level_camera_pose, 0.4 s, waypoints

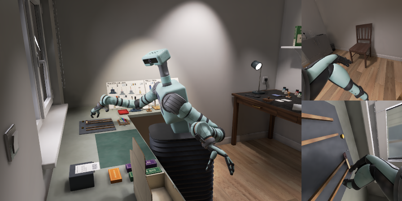R -494 592 1845, -14 88 46, -96 0 -29, 14, tips 13 21 104, 13 57 105, 6 36 62. L 284 533 865, -18 82 -54, -94 2 34, 81, tips 13 10 103, 18 -89 104, 3 -90 105. Base. Camera 649, -1 24 97, 100 2 0
R377648711486588546404500471014t500500500i500500500m500500500 L571633466482582446406502534081t500500500i500500500m500500500 B500500500

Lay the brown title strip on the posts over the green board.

R359651711486587546404500471014
